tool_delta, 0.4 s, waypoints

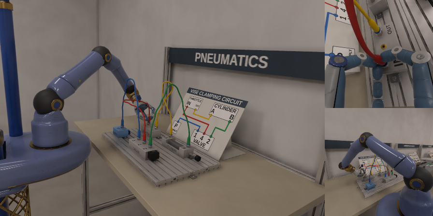R -48 378 1268, 55 61 -57, -71 70 7, 9, tips 0 -13 131, 20 0 132, -5 0 126. Base. Camera 461, 1 23 97, 100 -6 0

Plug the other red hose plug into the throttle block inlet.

R498503503499500500491t500516488i470495479m512495490 B500500500
